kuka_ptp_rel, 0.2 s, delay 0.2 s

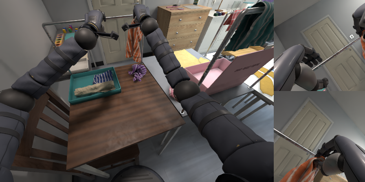R joints 69 0 -28 60 -6 -35 31, 844 -50 1166, 82 12 -56, 55 8 83, 0, tips 15 43 122, 20 57 124, 4 58 124, -13 59 121, -28 56 109. L joints 74 29 -58 91 0 -53 62, 758 122 1162, 83 -5 -56, -56 4 -83, 44, tips 15 -17 124, 21 -77 125, 4 -77 126, -13 -77 122, -27 -79 109. Torso joints 637. Base. Head -4 48. Camera 129 -6 1347, 67 -5 -74, -7 -100 0

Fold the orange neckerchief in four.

R: PTP_REL {A1 0.09, A2 -0.29, A3 -0.06, A4 -0.14, A5 -0.34, A6 -0.08, A7 0.10}
L: PTP_REL {A1 -0.12, A2 0.36, A3 0.12, A4 0.18, A5 0.12, A6 0.18, A7 0.08}
L: GRIP(44.4)
SET_base({forward 0.0, left 0.0, turn_left 1.57})
